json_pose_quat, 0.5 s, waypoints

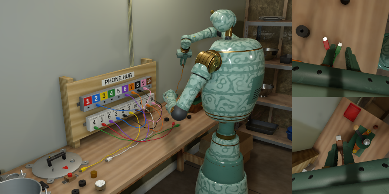R 507 -247 386, 31 -29 -91, -69 -72 0, 14. L 335 66 75, 1 -49 -87, -100 -3 0, 26. Base. Camera -655 1543 818, 62 -72 -32, -76 -65 -2
{"right": {"position": [0.507, -0.247, 0.386], "rotation": [0.079, 0.905, -0.366, 0.201], "gripper": 0.014}, "left": {"position": [0.335, 0.066, 0.075], "rotation": [0.178, 0.694, -0.673, 0.182], "gripper": 0.026}, "base": [0.000, 0.000, 0.000]}

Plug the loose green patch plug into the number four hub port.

{"right": {"position": [0.507, -0.246, 0.386], "gripper": 0.000}, "left": {"position": [0.334, 0.063, 0.065], "rotation": [0.181, 0.681, -0.687, 0.179]}}
